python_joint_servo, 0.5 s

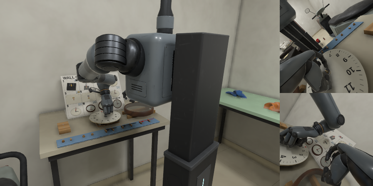R joints 24 81 -71 126 -34 -38 108, 489 -178 108, 41 12 -91, 87 25 42, 8, tips 17 29 108, 25 63 108, 6 44 75, -13 40 66. L joints 72 8 -80 52 102 -103 -140, 504 -5 37, -1 1 -100, 96 -29 -1, 10, tips 17 -27 108, 25 -64 109, 6 -44 67, -13 -42 59. Torso joints 748. Base. Camera -386 535 483, 70 -66 -27, -68 -73 1
right.servo_j([0.414, 1.419, -1.248, 2.194, -0.591, -0.671, 1.886])
right.gripper.move(0.008)
right.move_thumb(0.017, 0.029, 0.108)
right.move_index(0.025, 0.063, 0.108)
right.move_middle(0.006, 0.044, 0.075)
right.move_ring(-0.013, 0.040, 0.066)
left.servo_j([1.258, 0.147, -1.401, 0.906, 1.772, -1.795, -2.437])
left.gripper.move(0.010)
left.move_thumb(0.017, -0.027, 0.108)
left.move_index(0.025, -0.064, 0.109)
left.move_middle(0.006, -0.044, 0.067)
left.move_ring(-0.013, -0.042, 0.059)
torso.move(0.748)
base.move(0.000, 0.000, 0.000)

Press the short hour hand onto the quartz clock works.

right.servo_j([0.414, 1.419, -1.248, 2.196, -0.590, -0.673, 1.884])
right.move_thumb(0.017, 0.029, 0.107)
right.move_index(0.026, 0.063, 0.109)
right.move_ring(-0.013, 0.040, 0.067)
left.servo_j([1.192, 0.408, -1.284, 1.211, 1.902, -1.569, -1.865])
left.gripper.move(0.009)
left.move_thumb(0.017, -0.028, 0.108)
left.move_middle(0.006, -0.044, 0.075)
left.move_ring(-0.013, -0.041, 0.065)
